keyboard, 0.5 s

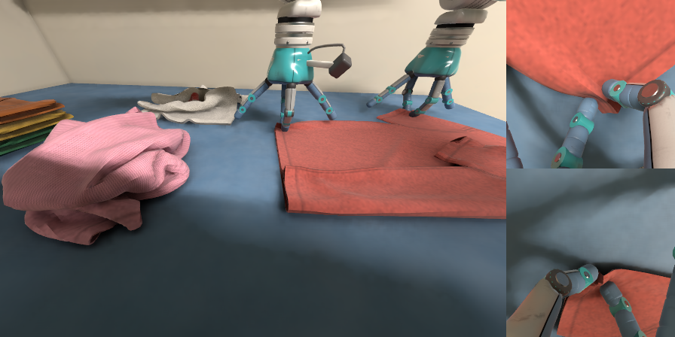R 384 136 422, -1 100 0, -4 0 -100, 9, tips 0 -1 123, 95 0 110, 0 21 123, -96 0 109. L 65 135 341, 0 100 0, -4 0 -100, 10, tips 0 22 123, 96 0 108, 0 -1 126, -96 0 108. Base. Head 9 37. Camera 149, 0 60 80, 100 0 0

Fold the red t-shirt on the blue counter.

R> f1 x9 thumb 0 19 -18 index -10 0 8 middle 0 -28 -22 ring 9 0 8 L> a1 x10 thumb 0 -23 -15 index -9 0 7 middle 0 28 -29 ring 8 0 7
